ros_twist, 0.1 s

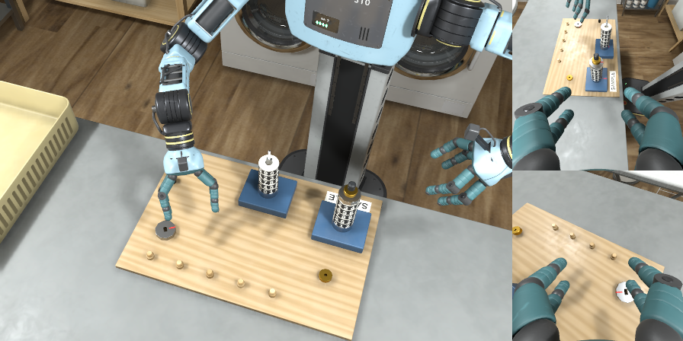R 620 -131 128, 53 41 -74, 61 -79 0, 84, tips 19 -50 131, 19 50 131, -19 50 131, -19 -51 131. L 425 319 279, 11 -65 -75, -99 -17 0, 71, tips 19 44 131, 19 -44 131, -19 -44 131, -19 44 131. Camera 1116 266 1111, -53 -26 -81, -44 90 0

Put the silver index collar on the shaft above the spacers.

right_twist: {linear: {x: 0.069, y: -0.125, z: -0.113}, angular: {x: -0.05, y: 0.03, z: 0.16}}
right_gripper: {position: 0.084}
right_thumb: {thumb_x: 0.000, thumb_y: 0.000, thumb_z: 0.000}
right_index: {index_x: 0.000, index_y: 0.000, index_z: 0.000}
right_middle: {middle_x: 0.000, middle_y: 0.000, middle_z: 0.000}
right_ring: {ring_x: 0.000, ring_y: 0.000, ring_z: 0.000}
left_twist: {linear: {x: 0.000, y: 0.000, z: 0.000}, angular: {x: 0.00, y: 0.00, z: 0.00}}
left_gripper: {position: 0.072}
left_thumb: {thumb_x: 0.000, thumb_y: 0.000, thumb_z: 0.000}
left_index: {index_x: 0.000, index_y: 0.000, index_z: 0.000}
left_middle: {middle_x: 0.000, middle_y: 0.000, middle_z: 0.000}
left_ring: {ring_x: 0.000, ring_y: 0.000, ring_z: 0.000}
